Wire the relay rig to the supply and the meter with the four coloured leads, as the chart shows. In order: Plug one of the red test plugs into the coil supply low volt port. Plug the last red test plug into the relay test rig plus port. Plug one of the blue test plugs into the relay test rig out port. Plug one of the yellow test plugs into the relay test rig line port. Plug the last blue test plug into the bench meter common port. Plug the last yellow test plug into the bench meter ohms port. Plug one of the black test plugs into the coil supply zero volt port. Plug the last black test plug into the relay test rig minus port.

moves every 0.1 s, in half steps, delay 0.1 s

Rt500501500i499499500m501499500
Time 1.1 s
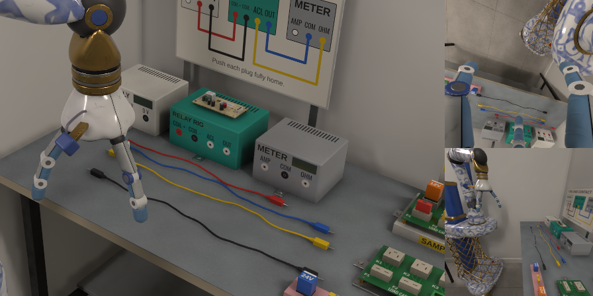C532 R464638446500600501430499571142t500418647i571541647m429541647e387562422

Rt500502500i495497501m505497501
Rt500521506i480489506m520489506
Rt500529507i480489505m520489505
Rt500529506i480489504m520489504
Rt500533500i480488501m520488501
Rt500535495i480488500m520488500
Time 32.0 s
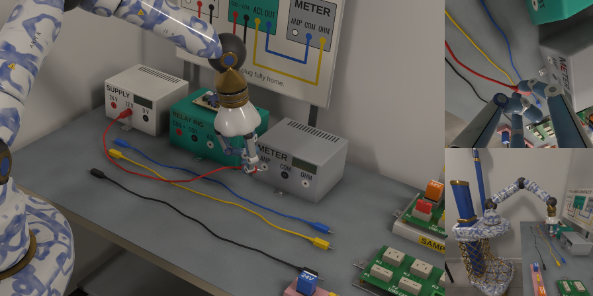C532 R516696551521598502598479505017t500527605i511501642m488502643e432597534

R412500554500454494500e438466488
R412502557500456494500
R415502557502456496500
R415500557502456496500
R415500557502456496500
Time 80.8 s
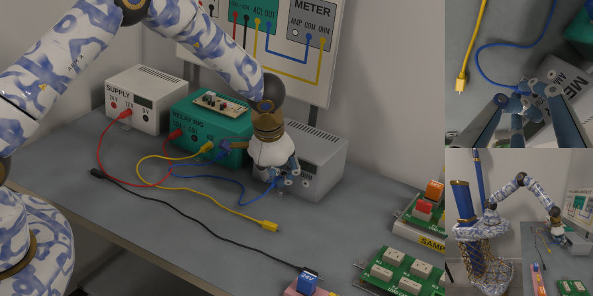C532 R538705550518595527554468578018t500527606i511501642m488501642e465597513

R509500513
R509498513
R509500513
R508500512
hold
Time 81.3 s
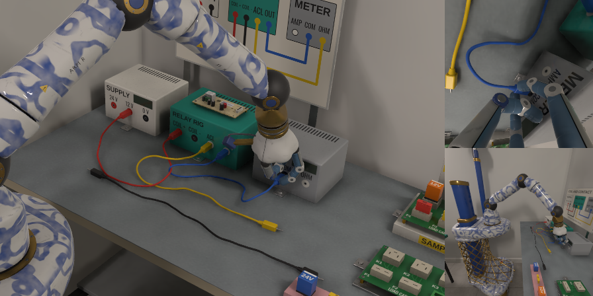C532 R540706552517595527555468578018t500527606i511498640m488498641e466599515

R499500501
R497502497
hold
hold
hold
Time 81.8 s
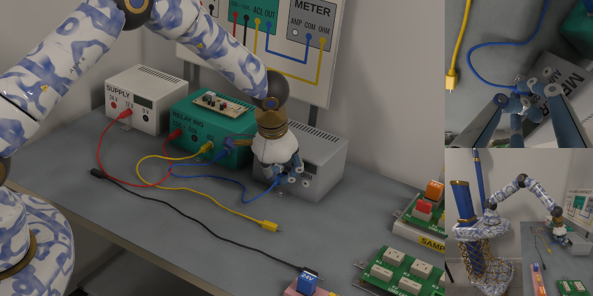C532 R539706552518595527554468578018t500527606i511499641m488499641e466598514

Rt500499499i508505499m492505499
hold
Rm492505498
Rt500500501i510507502m492506501
Ri503505504m499505504
Rt500501502i497503503m505502503
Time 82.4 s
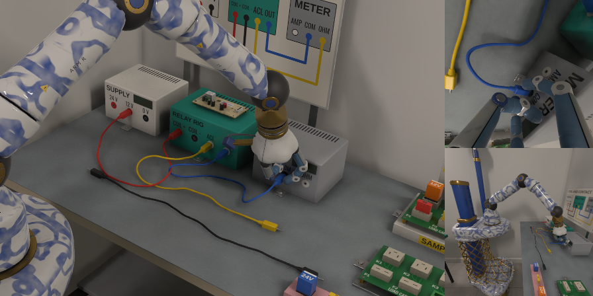C532 R539706552518595527554468578031t500526605i521506641m478506640e466598514

Rt500501502i494501503m507501503
Ri496500503m504501503
Rt500500501i499501503m501501503
Rm500501502
Ri499501501
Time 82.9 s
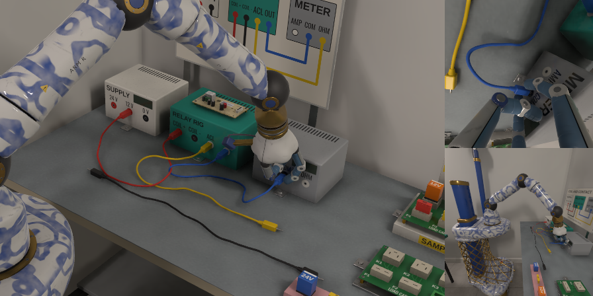C532 R539706552518595527554468578028t500527608i517510647m483509646e466598514

Ri499500500
R499500499501500499500
R492502488512500492500
R484504479524500484500
R482504473525500480500
R484504476521500484500
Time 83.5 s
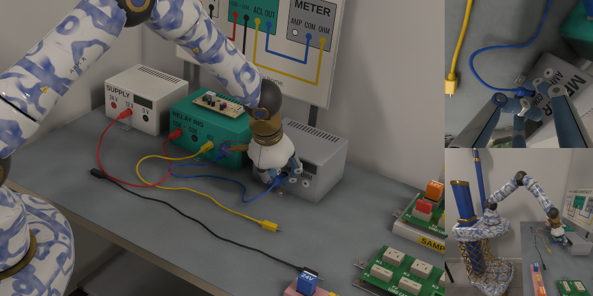C532 R537706550525589537551455573028t500527608i517510647m483509646e469592502

R491500487512500492500
hold
R499500501501500499500
R500500500
hold
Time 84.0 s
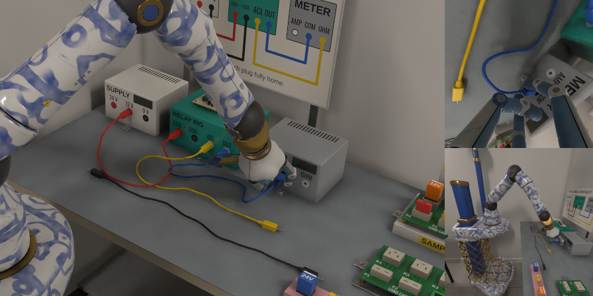C532 R536706547531585543549447569028t500527608i517510647m483509646e473590491

Ri492495500m508495501
Ri488493497m512493497
Ri487493495m513493495
Ri490494495m511494494
Ri485492491m516492490
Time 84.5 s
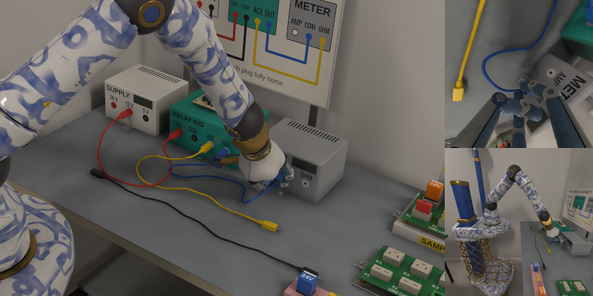C532 R536706547531585543549447569016t500527608i509505645m491505646e473590491

Rm516492490
Rm516494490
Ri486496493
Rt500500497m515496491
Ri486497492
hold
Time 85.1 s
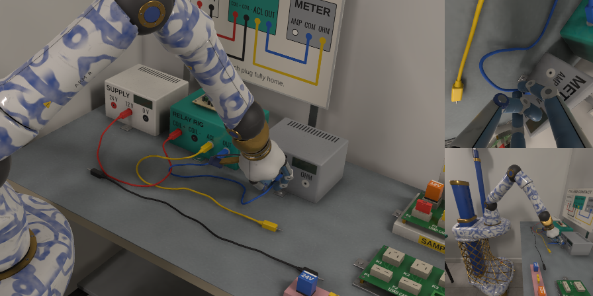C532 R536706547531585543549447569013t500527606i508502645m491502645e473590491

hold
hold
R503500503
R505500509
R509498516
R513496521
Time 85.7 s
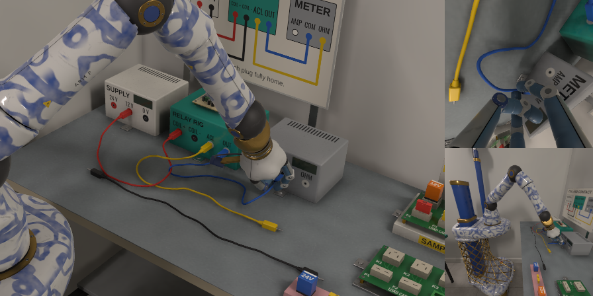C532 R537706549531585543549447569014t500527605i508498643m491498644e473591494

R514496522
R516496524
R520496528t500500499
R519496531i487508497m515507496
R515496526500500500500i486508496m515507495
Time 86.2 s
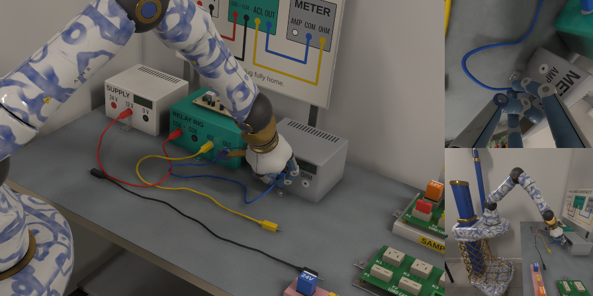C532 R540705553530585543549448570021t500527604i508489640m492489640e472593500

R516496524t500500501
R514498522t500500502
R512498519
hold
hold
R506498513
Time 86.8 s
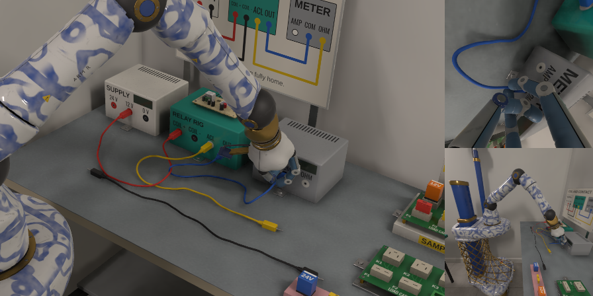C532 R541705554530586542550448570025t500527606i508485638m492485638e471594502

R503500506
R497500500
R493500493
R489500488e501490483
R487500485i486506495m515505494e501490483
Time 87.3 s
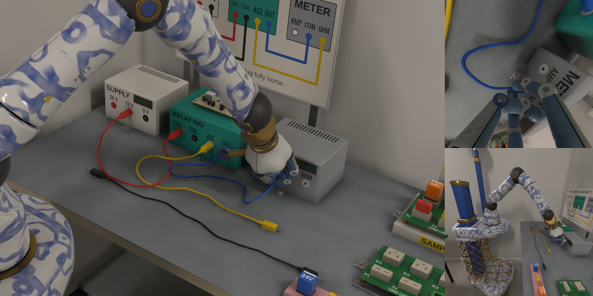C532 R539705551530585543549448569015t500527606i507495642m491495642e472592498

R490500485i486501493m516500492
R491500487t500500501
Ri485496491m516495490
Rt500500501i485495490
Ri484495490m516494489
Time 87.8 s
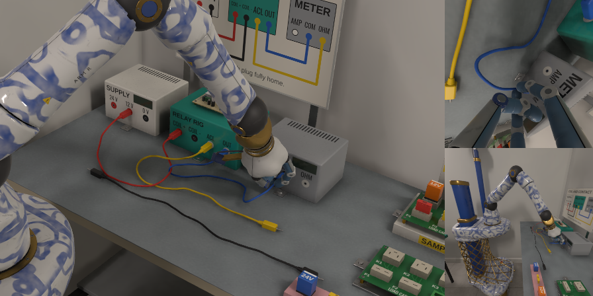C532 R537706549530585543549447569012t500527607i507500644m492500644e472590495

hold
Rt500500498i503502500m497502500
Ri508505500m492505500
hold
Ri508505499m492505499
Rt500500501i510507502m491508502
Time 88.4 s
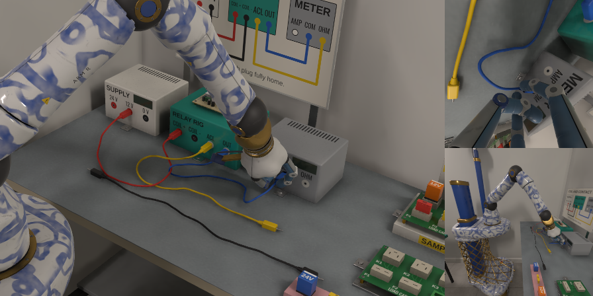C532 R537705548530585543549447569022t500527605i514504643m485504643e472590495

Ri506506503m494507503
Rt500500502i503505503m497505503
hold
hold
hold
R497492497
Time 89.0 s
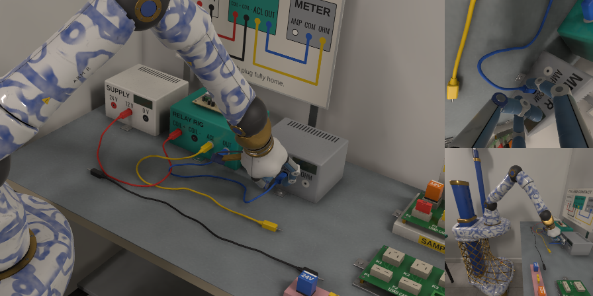C532 R537705549530585543549447569033t500527607i520511646m480511646e472590495

R493484493500502500500
R489474488497516503500
R487468485493532507500
R484466482490548509500
R484468476489558512500
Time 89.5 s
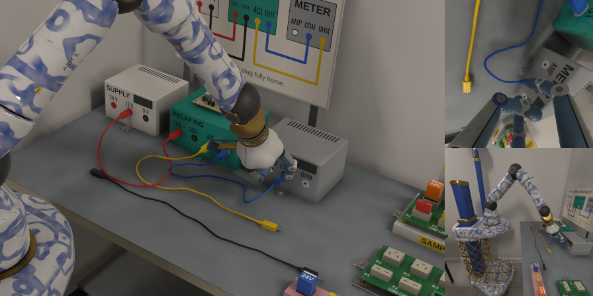C532 R534699545535588532565453559033t500527608i520511646m480511646e460585504

R489474472491562514500
R490484468491564514500
R492494467491564514500
R495504467494564514500
R497518470496564514500
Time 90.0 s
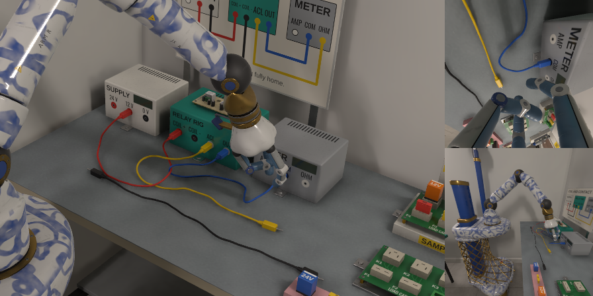C532 R532696536533594506593466515033t500527608i520511646m480511646e444591524

R498528477499564517500e498562552
R499534484499562517500
R501538489502560514500
R502536490504550513500
R502532493504536510500
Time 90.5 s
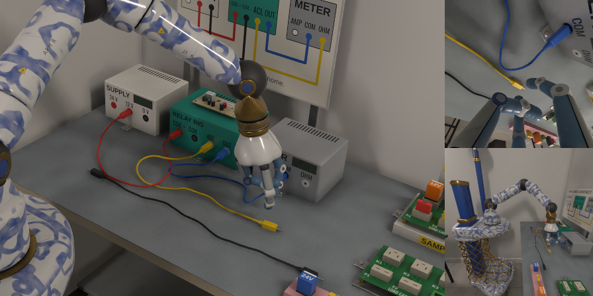C532 R531705531518598492591480462033t500527607i520511646m480511646e448606533

R502526496503518503500
R500518497
R499508499500500500500
hold
hold
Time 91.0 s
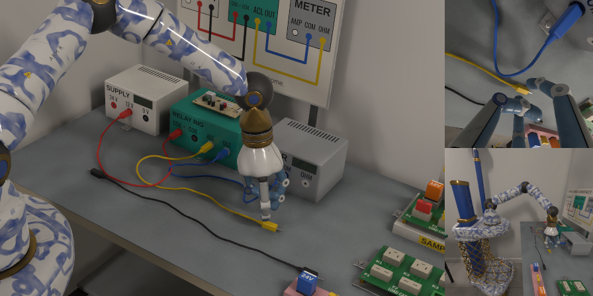C532 R531709531516598492587482455033t500527607i520511646m480511646e450609534

hold
R496506490500502500500
R494514481501504501500
R495520486
R499520493
R500514497
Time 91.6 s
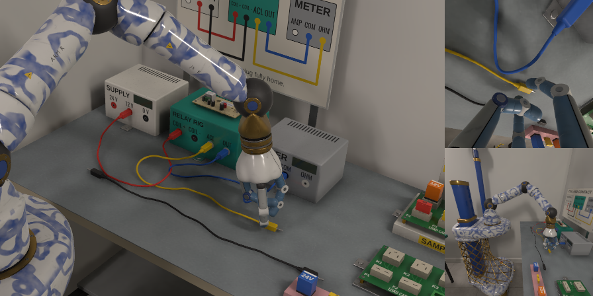C532 R530713528515599492587483453033t500527608i520511646m480511646e451609534

R499504499
hold
hold
Ri492495501m508496500
Ri484491492m516491493
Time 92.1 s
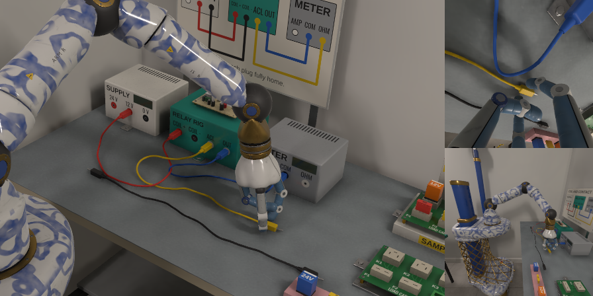C532 R530714528515599492587483453031t500527608i519511647m481511646e451610534

Ri483490491m517491491
Ri484491490m516491490
Ri483494489m517494489
Ri482497489m519497489
Rm519499489
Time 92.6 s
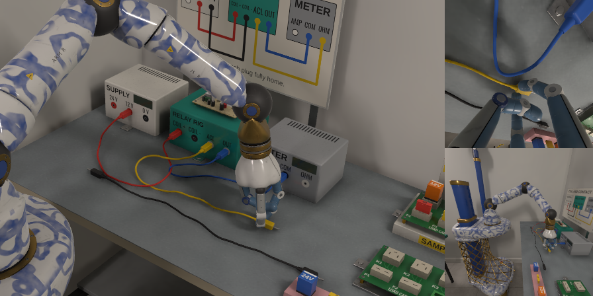C532 R530714528515599492587483453018t500527608i511501642m488502642e451610534

Rt500500498i482499490
Rm519499490
hold
hold
R500490500
R500480500500498500500
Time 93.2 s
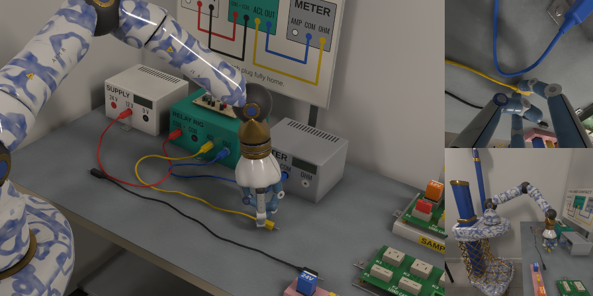C532 R530713528515599492587483453018t500527606i512501642m488502642e451609533

R499466499499486499500
R500456497499468499500e485466486
R501452499500454497500
R504454502499444496500
R511456506499440496500
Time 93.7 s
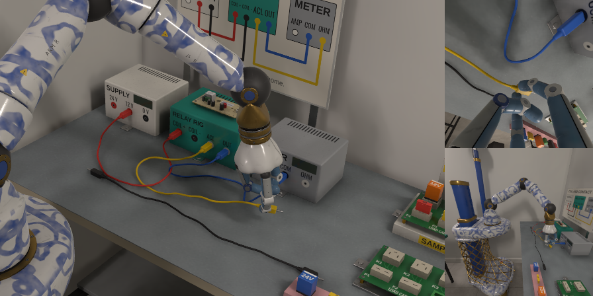C532 R531702528520598497597480484018t500527606i512501642m488502642e448599528

R516462509499440496500
R527474516500440497500
R533488522500438497500
R535502525502438496500e538500474
R534512526502440496500e541510477
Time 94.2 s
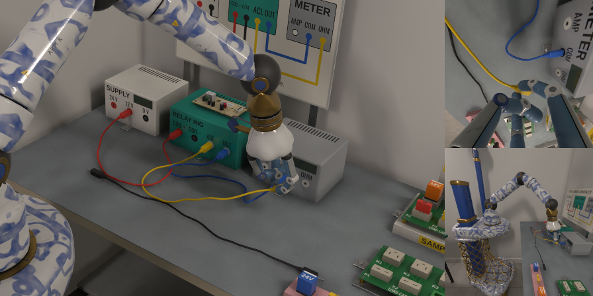C532 R538696533521597509589477539018t500527606i512501642m488502642e455594520

R531522526503440497500e547514474
R528526523503440497500e548518473
R523528520503452497500e542520478
R517528517503466497500e533522486
R512522513504482499500e522518494
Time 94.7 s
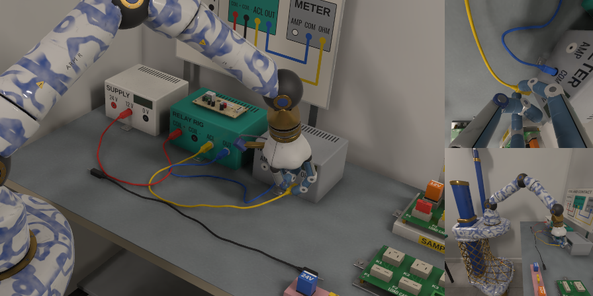C532 R545703539517596520561474575018t500527606i512501642m488502642e466599514

R507516507503494500500
R503508503
hold
R500500500
hold
hold
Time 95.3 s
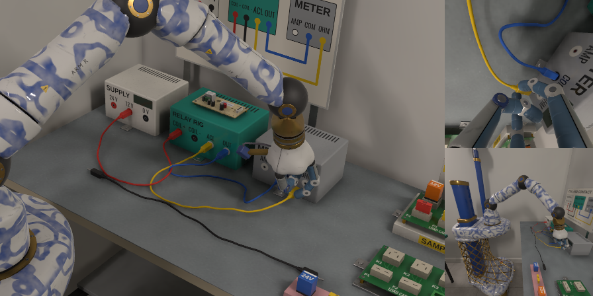C532 R546706541516596522559473576018t500527606i512501642m488502642e468601514

R505498506499498499500
R511496509
R512498511
R509500510
R508500512
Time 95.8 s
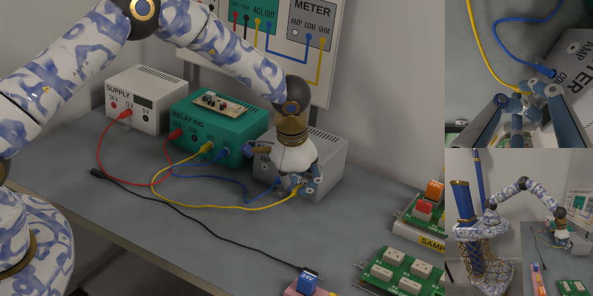C532 R548705543516596521558473577018t500527606i512501642m488502642e469603515

R509500513
R509498513
R509498513
R508500512
hold
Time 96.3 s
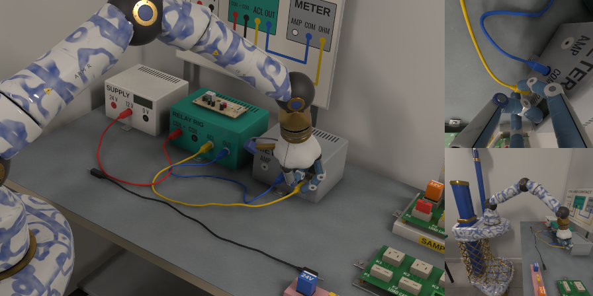C532 R550705545516596521558473577018t500527606i512498641m489499641e470606516

R500500500
R497500497
hold
hold
hold
Rt500499499i508505499m492505499
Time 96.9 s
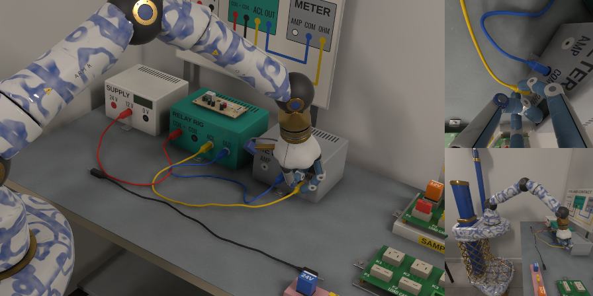C532 R549705545516596521558473577018t500527606i512499641m489500641e470605516

hold
Ri508505498m492505498
Rt500500501i508506501m491506502
Ri502505505m498505505
Rt500501502i495502503m504502503
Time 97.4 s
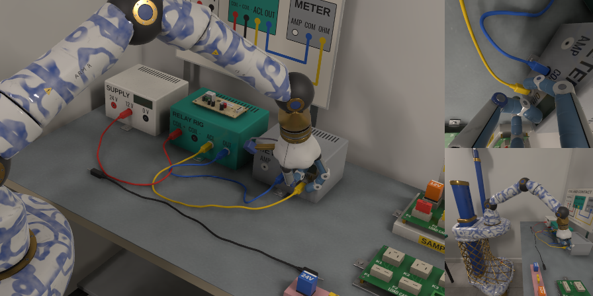C532 R549705545516596522558473577032t500526606i522507642m478508642e470605516

Rt500501502i494501502m506500502
Ri497501503m503500503
Rt500500501i499501503m501501503
Ri500501502
hold
hold
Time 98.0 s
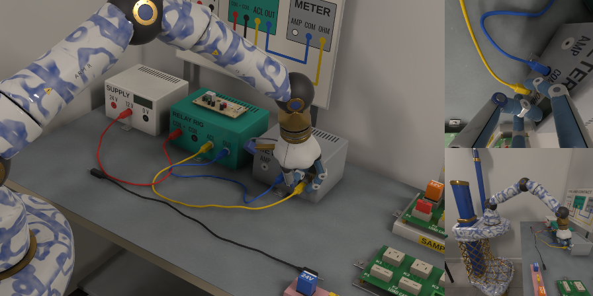C532 R549705545516596521558473577028t500527608i517509646m483509646e470605516

R492504488513496491500
R484508476528494480500
R482506473534494478500
R486504478528496480500
R491502487515498490500
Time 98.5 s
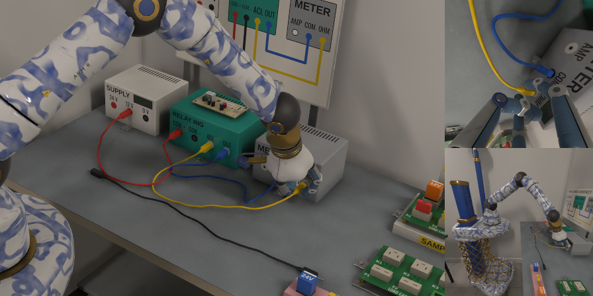C532 R547707541528588539551452571028t500527608i517509646m483509646e474594499

hold
hold
hold
Ri492496501m508496501
Ri488494497m512493497
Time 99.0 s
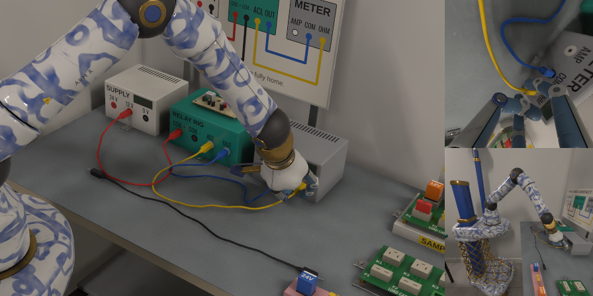C532 R546707540530585543549448570028t500527608i517509646m483509647e474594496

Ri487493496m513493495
Ri489494495m510494495
Ri485492491m515492491
Ri485492491m516493490
hold
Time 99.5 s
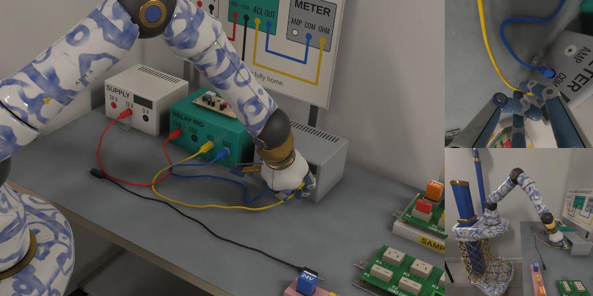C532 R546707540530585543549448570014t500527608i508503645m491502645e474594496

Rt500500499i486496491m515496491
Ri486497492m515497492
hold
hold
R503500503
R507500507
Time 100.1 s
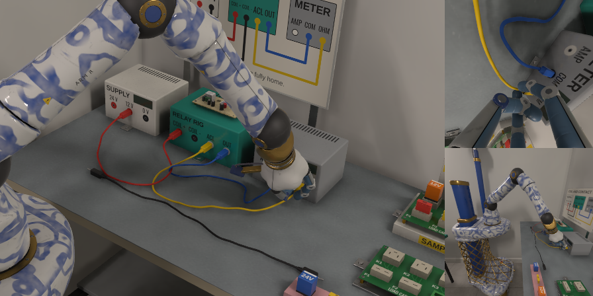C532 R546707540530585543549448570013t500527607i508501645m492501645e474594496

R510498515
R513496521
R516496524
R517496525
R518496529
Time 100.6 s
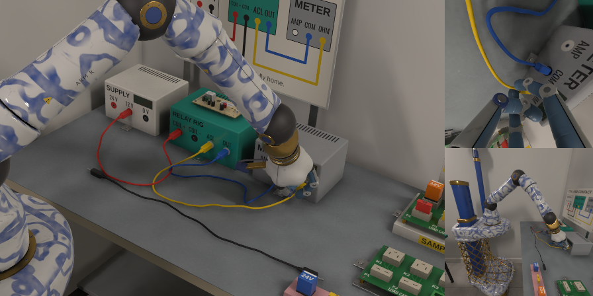C532 R549706544529586543549448570018t500527607i509492642m492492641e474596500

R518494532i486507496m514507496
R517496528t500500501i485507496
R515498526m514510497
hold
Rt500500498
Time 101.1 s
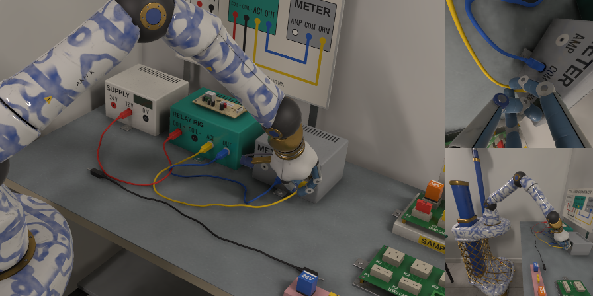C532 R551705546529586542550449570025t500527608i509485639m492485638e474598502

Rt500500497
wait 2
R506500513
R502500509
R497502500
R492502494
